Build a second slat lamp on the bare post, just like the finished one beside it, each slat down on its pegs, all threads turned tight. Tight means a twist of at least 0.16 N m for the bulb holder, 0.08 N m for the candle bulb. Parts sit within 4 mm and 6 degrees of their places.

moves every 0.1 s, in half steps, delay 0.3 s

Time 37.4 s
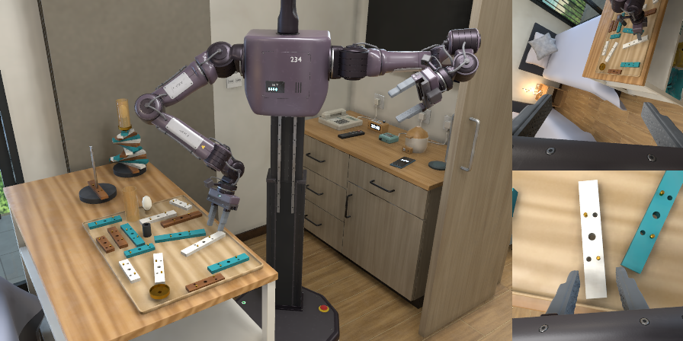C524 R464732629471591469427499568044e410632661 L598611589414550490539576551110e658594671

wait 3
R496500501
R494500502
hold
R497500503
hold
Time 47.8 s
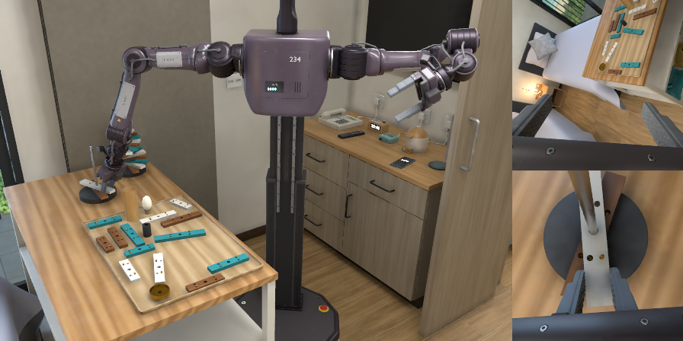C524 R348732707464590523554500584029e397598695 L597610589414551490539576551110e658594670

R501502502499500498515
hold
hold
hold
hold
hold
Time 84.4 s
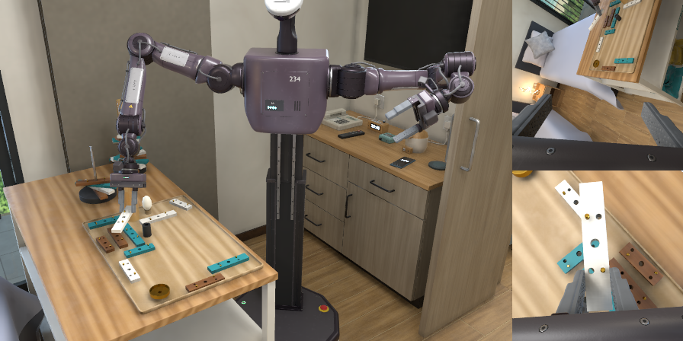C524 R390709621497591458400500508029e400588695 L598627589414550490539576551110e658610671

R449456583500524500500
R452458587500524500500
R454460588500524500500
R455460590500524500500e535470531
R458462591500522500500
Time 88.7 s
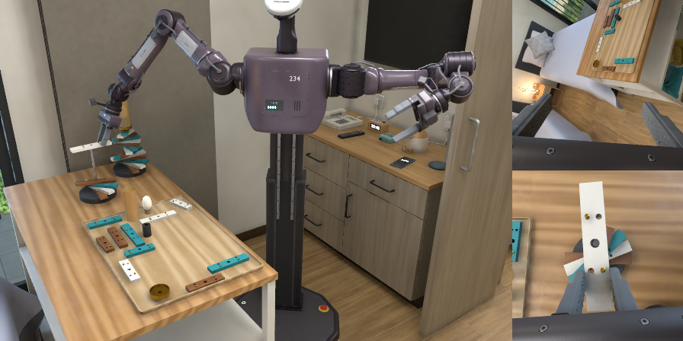C524 R344687720464590474438498579029e422570724 L597626589414551490539576551110e658610670

R503516501
R503520501499500492500
R503522501500500487500
R501532502499500492500
R501544502
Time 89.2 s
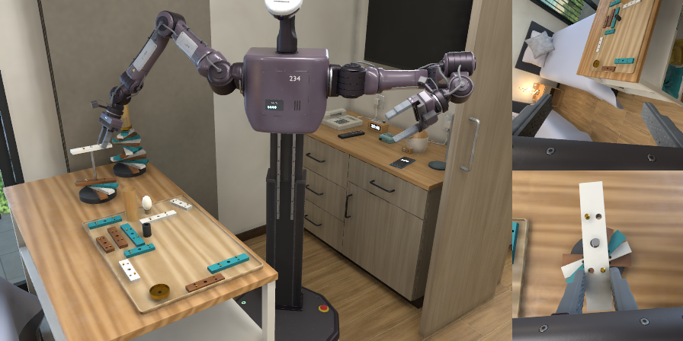C524 R344690720462589474439497579029e422572726 L597626589414551490539576551110e658610670

R500556500
R501566502
R501570502
R500566500
R500558500
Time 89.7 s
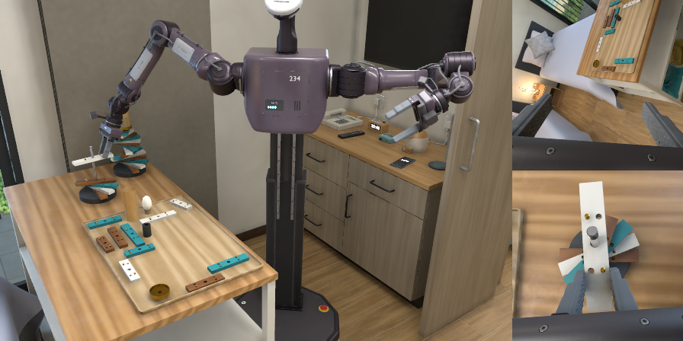C524 R344703720466590474439500579029e416580726 L598626589414551490539576551110e658610670

R503546501
R503534501
R503526501
R503520501
R503514501
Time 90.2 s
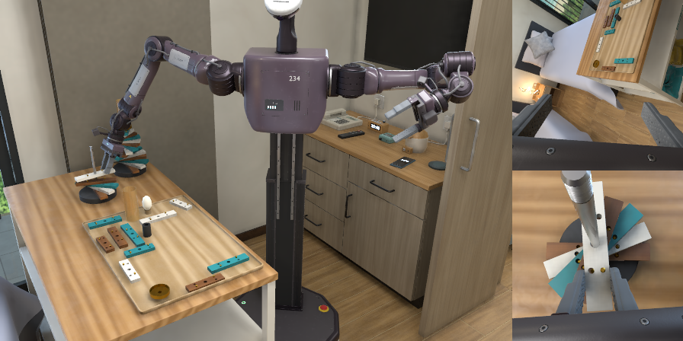C524 R344719720466590474439500579029e411593725 L597626589414551490539576551110e658610670

hold
hold
R501500502500498500500
R501500502500496500500
R501500502500494500500
hold
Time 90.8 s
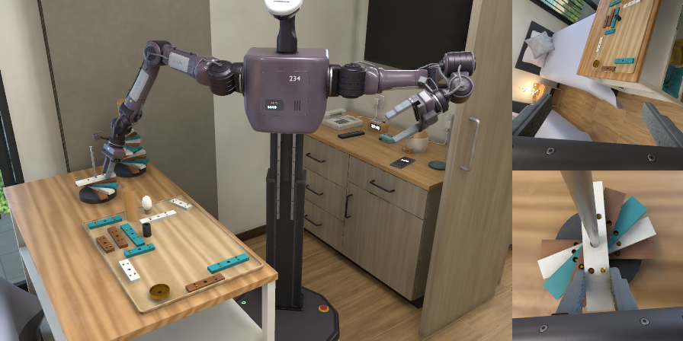C524 R344723720466590474439500579029e409597725 L598626589414551490539576551110e658610670

R500502500499498498500
hold
hold
hold
R500502500500500500510
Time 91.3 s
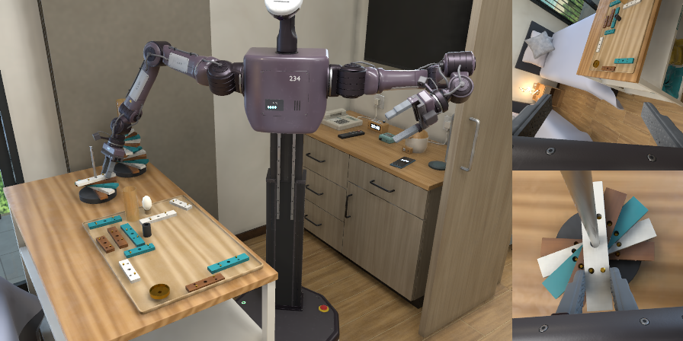C524 R344723720467590472436500577029e409598725 L598626589414551490539576551110e658610670

R500502500500500500508
hold
hold
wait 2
R504490505
R509478510
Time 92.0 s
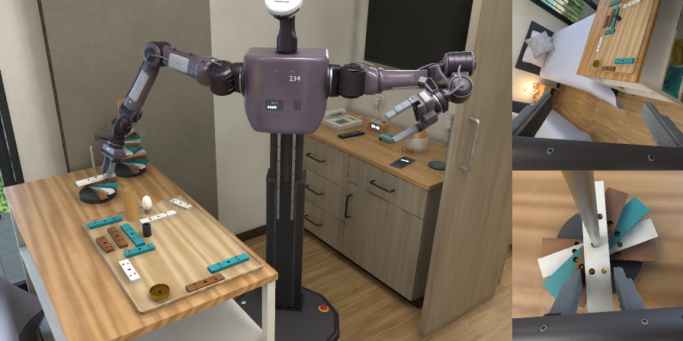C524 R344723720467590472436500577039e409598725 L597626589414551490539576551110e658610670

R516466510500498500500e516468510
R518456505500494500500e517460507
R516446491502488499500e513450496
R513436469501482497500
R511430448501476497500
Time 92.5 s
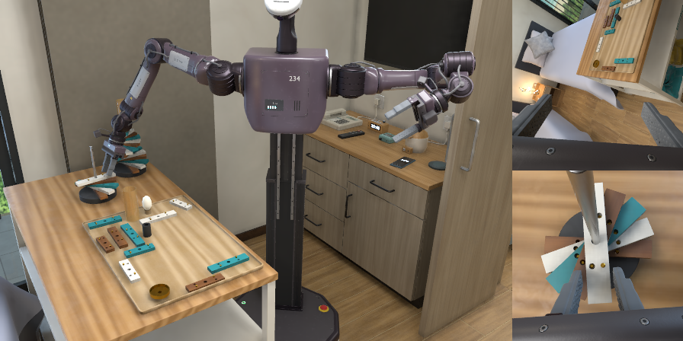C524 R345719721467590472436500577037e411594726 L597626589414551490539576551110e658610670

R509430434503470497500
R509434424503468497500
R510440419503466497500
R513448416503464497500
R517458415503464497500
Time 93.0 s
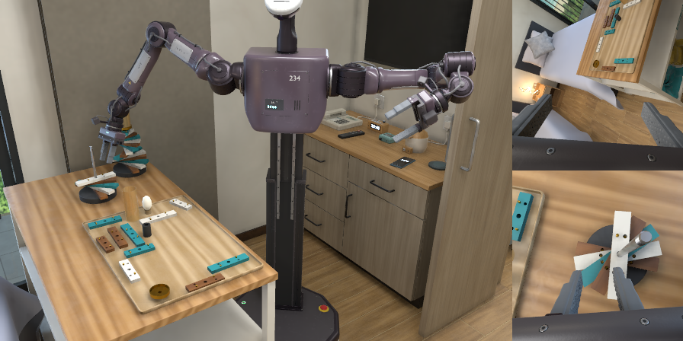C524 R349701711475592469422500563037e414578721 L597626589414551490539576551110e658610670

R519472414504464499500
R523486415504464499500
R530502417504466499500
R533516420504466499500
R537528423502464499500
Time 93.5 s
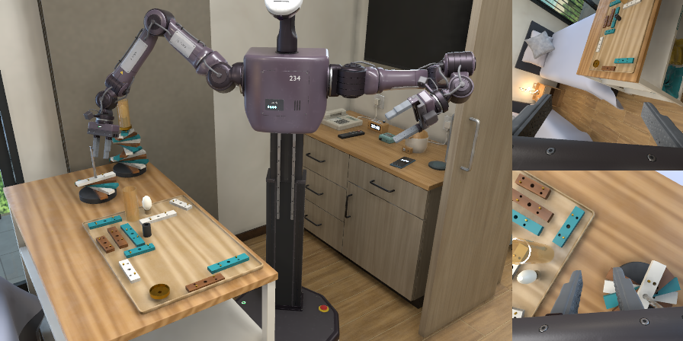C524 R353689687488593467406499533037e415567709 L597627589414551490539576551110e658610670

R536536430504464499500e478520471
R540544435504464501500
R543552436504464501500
R544558440504466501500
R547562443504466501500
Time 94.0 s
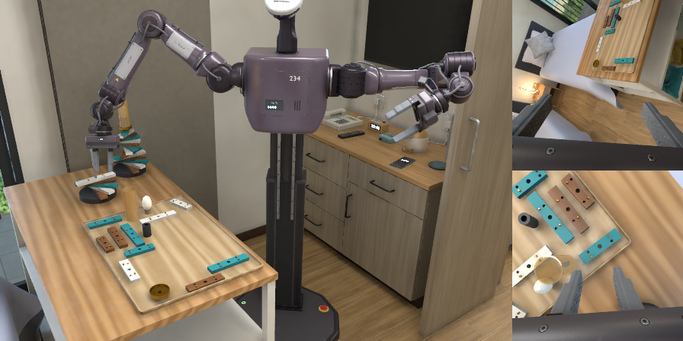C524 R362694664500595469400500499037e411568699 L598627589414551490539576551110e658610670

R548566447503466501500
R549570449503466503500
R549568457503470503500
R545564465503476501500
R538556473503480501500
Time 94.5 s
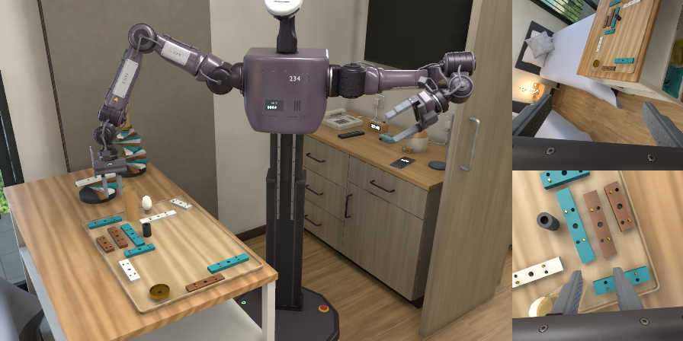C524 R374711647510596474406500465037e403580690 L597627589414551490539576551110e658610671

R531548484501486502500
R520538491501492502500
R511528496
R506518500
R503508501500500500500
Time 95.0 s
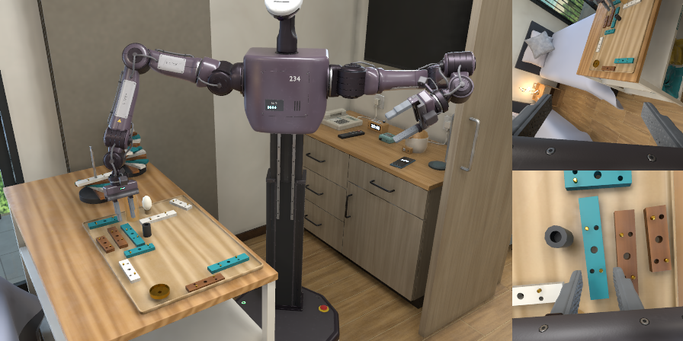C524 R386729638513597479416500445037e397596687 L597627589414551490539576551110e658610671

hold
hold
hold
hold
hold
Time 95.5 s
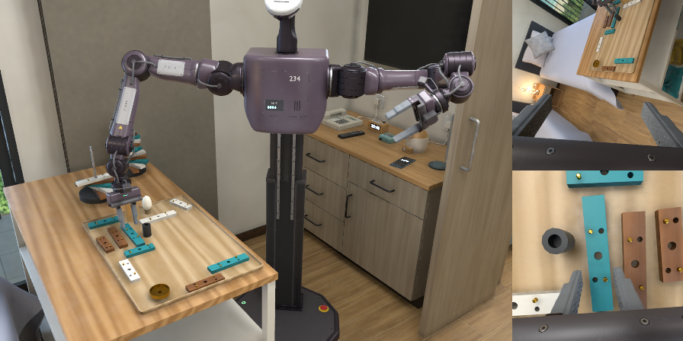C524 R387733637513597480417500444037e396601688 L598627589414551490539576551110e658610671

R500498500
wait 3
R501506502
R499516503
R499524504
R497526505
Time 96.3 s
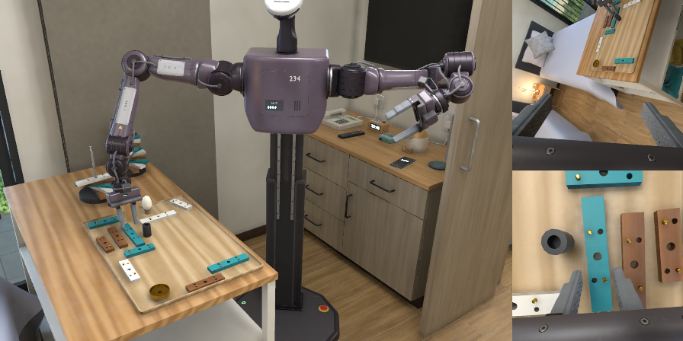C524 R387733637513597480417500444037e396601688 L598627589414551490539576551110e658610671

R499522503
R501516502
hold
hold
hold
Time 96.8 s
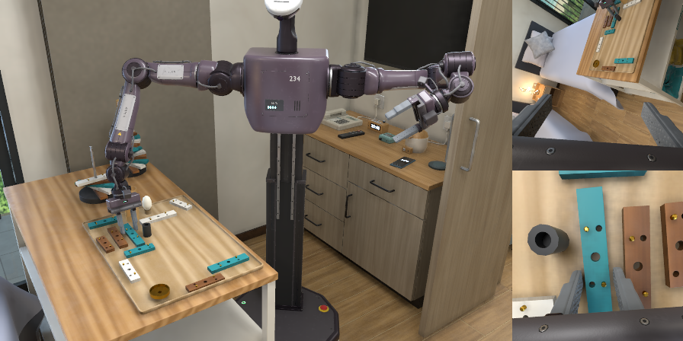C524 R386740637513597480417500444037e396608689 L597626589414551490539576551110e658610671

R501498502500500500463
hold
hold
hold
hold
hold
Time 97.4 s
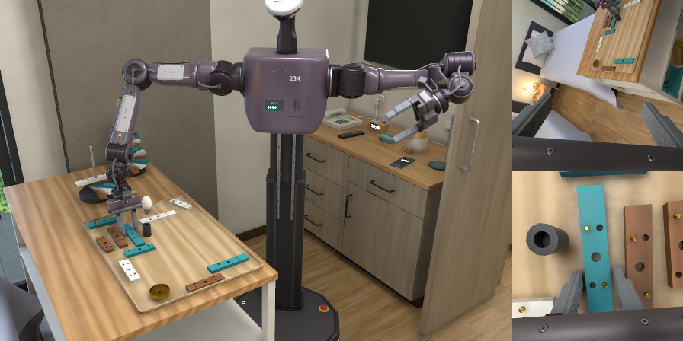C524 R387740637513597480417500444037e396609689 L598627589414551490539576551110e658610671

R501490502
R501476502
R497460505
R490446509500504500500
R474438517500512500500
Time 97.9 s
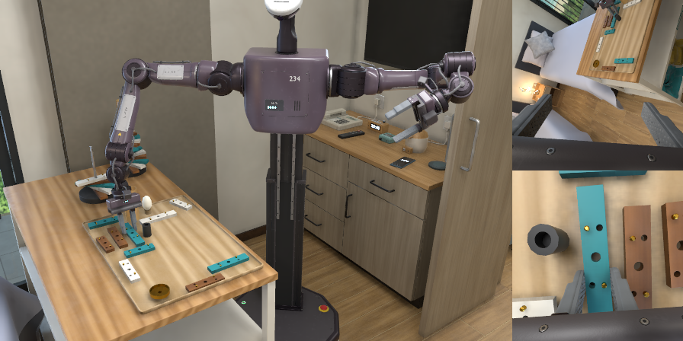C524 R386739637513597480417500444029e396608689 L597626589414551490539576551110e658610671

R457434530499518498500
R444432543497520499500
R436434550498524501500
R433438555500528500500
R435438558500528500500
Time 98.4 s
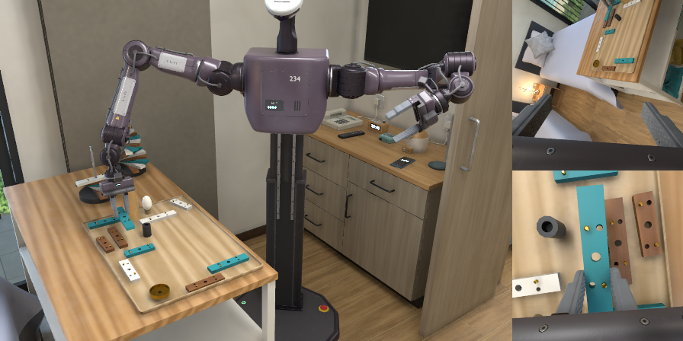C524 R379723642511597479412500453029e398592686 L598627589414551490539576551110e658610671

R440438563500528500500
R443438566500530500500
R449440571500532500500
R455440575500532500500
R460440580500532500500
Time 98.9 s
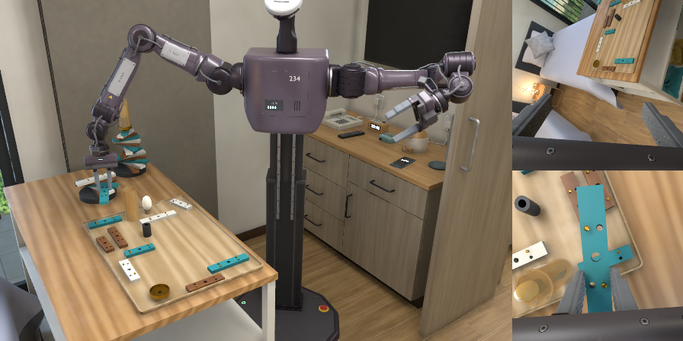C524 R361706658505597476402500478029e404578690 L597626589414551490539576551110e658610671

R465442582500532500500
R469446587500532500500
R470450591500530500500
R473456593500528500500
R476462596500528500500
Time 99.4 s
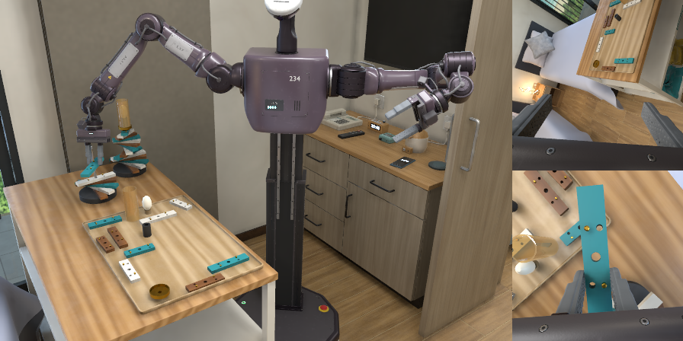C524 R349689679497597476400500509029e410569698 L597626589414551490539576551110e658610671

R476472598500526500500
R478484597500524500500
R481498586500518500500
R486512567500514500500
R490520547500510500500
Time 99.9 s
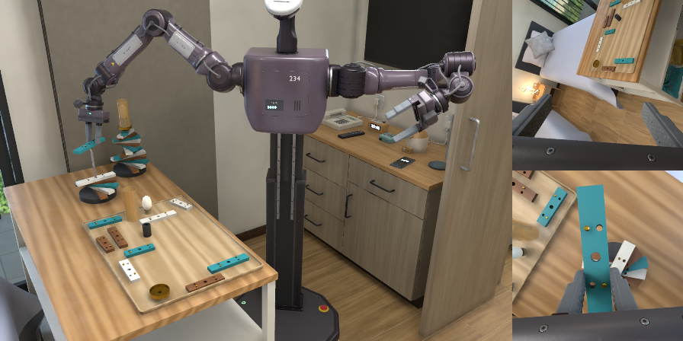C524 R342679706491597477407500536029e415567708 L597626589414551490539576551110e658610670

R496524527
R499518511
hold
hold
hold
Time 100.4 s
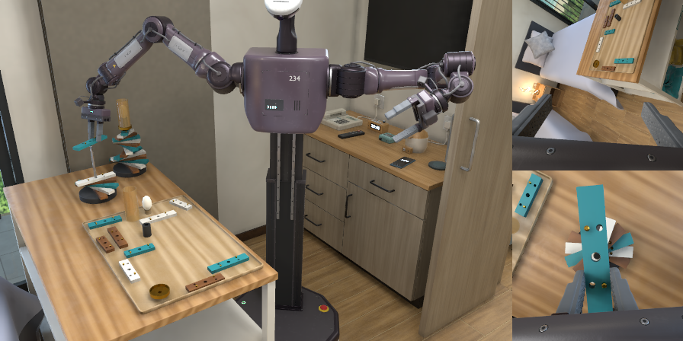C524 R339684719489597478410501544029e413574714 L597626589414551490539576551110e658610670

hold
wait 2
R503498503
hold
hold
R501500502
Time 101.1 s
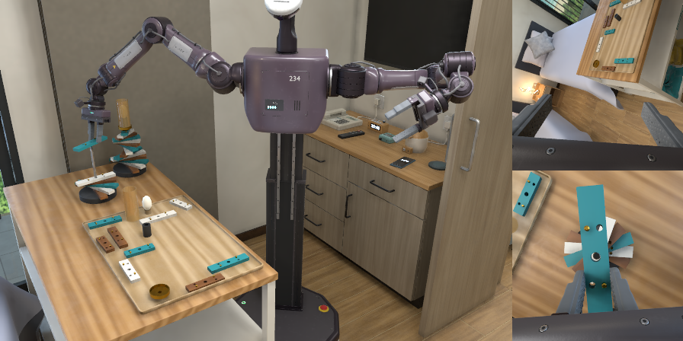C524 R339684719489597478410500544029e413574714 L597626589414551490539576551110e658610670

hold
hold
R503504501
R503510501
R503514501499500504500e502506512
R501512502498500507500
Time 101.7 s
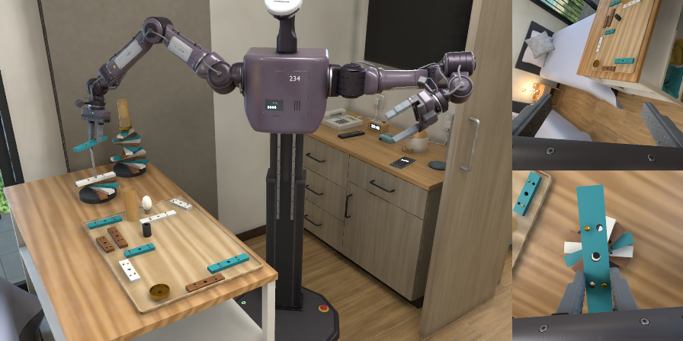C524 R339684720489597478410500544029e413575714 L597626589414551490539576551110e658610670

R501506504
hold
hold
R503504501499500503500
R505508503497500505500
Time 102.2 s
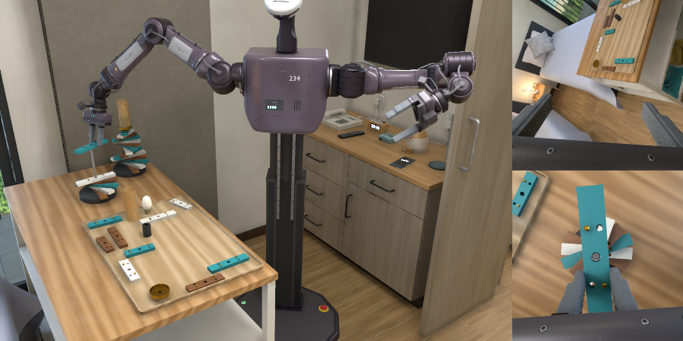C524 R339687720486596477410498544029e413576716 L597626589414551490539576551110e658610670

R503510503
R503514503
R503518503505500494500
R503522501505500488500
R501530502
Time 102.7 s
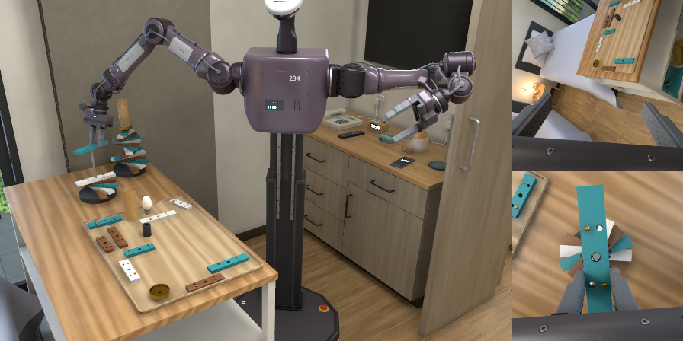C524 R339689719484596475410496544029e413576718 L597626589414551490539576551110e658610670

R501542502501500497500
R501552502
R503562501
R503562501
R501560502
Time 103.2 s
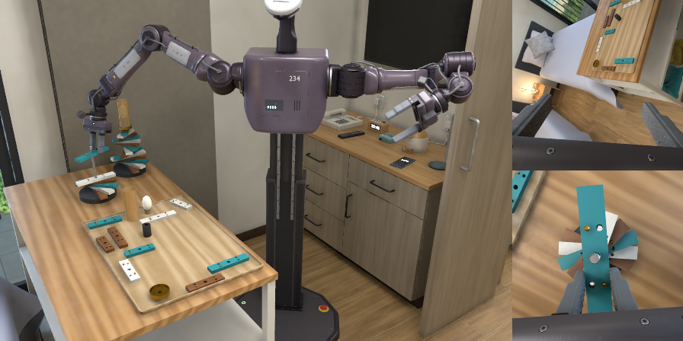C524 R339697720489597478410500544029e409583716 L597626589414551490539576551110e658610670

R501552502
R503542501
R503532501
R501522502
R503516501
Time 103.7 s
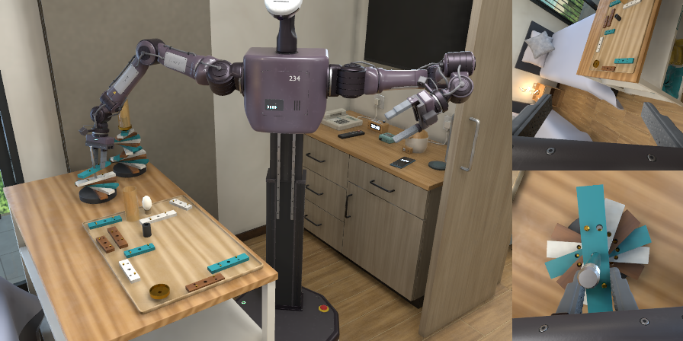C524 R339714719489597478410500544029e404595716 L597626589414551490539576551110e658610670

R503512501
hold
hold
hold
R501502502500500500515
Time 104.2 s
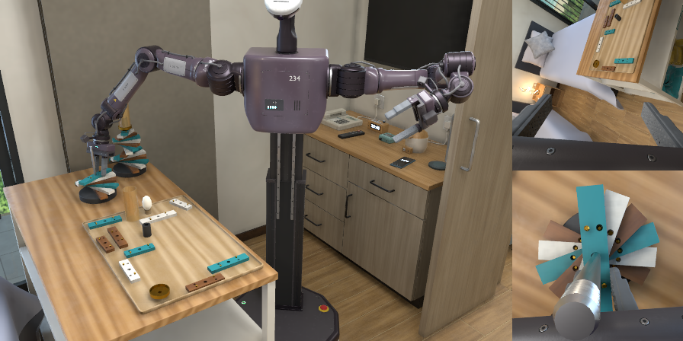C524 R339720719489597478410500544029e403601715 L597626589414551490539576551110e658610670

hold
hold
hold
R503498501
R507486508
R510468518
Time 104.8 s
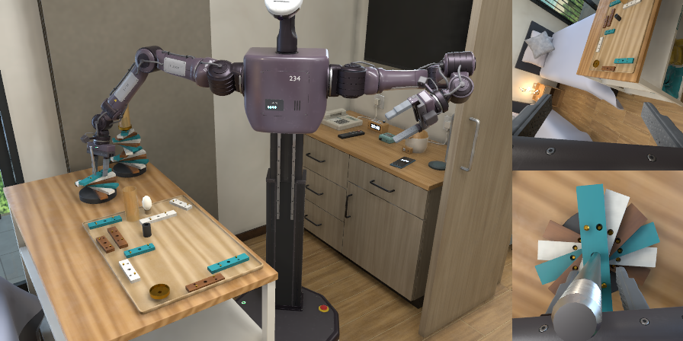C524 R339721720489597478410500544044e403601716 L597627589414551490539576551110e658610670

R515446529500496500500
R522430531500490500500
R529422518500484500500
R532422496497480499500
R531436467497480499500
